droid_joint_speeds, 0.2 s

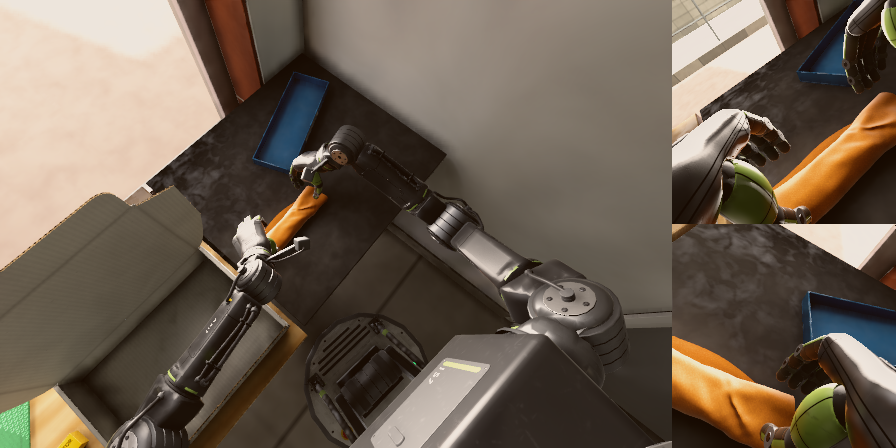R joints 37 21 -23 82 39 -81 16, 561 -169 58, -23 20 -95, 97 17 -20, 45, tips 15 17 124, 21 77 125, 4 77 125, -13 78 121, -28 79 109. L joints 60 27 -83 101 24 -61 81, 513 -9 74, 7 -26 -96, -99 12 -11, 57, tips 15 -11 125, 21 -83 125, 4 -83 125, -13 -83 121, -27 -86 109. Torso joints 452. Base. Camera 257 48 835, 22 -26 -94, -66 -75 5

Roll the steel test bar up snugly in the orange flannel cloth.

[-0.04, 0.03, 0.03, 0.04, 0.02, 0.06, -0.02, 0.53, 0.000, 0.000, 0.000, 0.000, 0.000, 0.000, 0.000, 0.000, 0.000, 0.000, 0.000, 0.000, 0.000, 0.000, 0.000, 0.00, 0.00, 0.00, -0.01, 0.00, 0.01, 0.00, 0.40, 0.000, 0.000, 0.000, 0.000, 0.000, 0.000, 0.000, 0.000, 0.000, 0.000, 0.000, 0.000, 0.000, 0.000, 0.000, 0.000, 0.000, 0.000, 0.00]
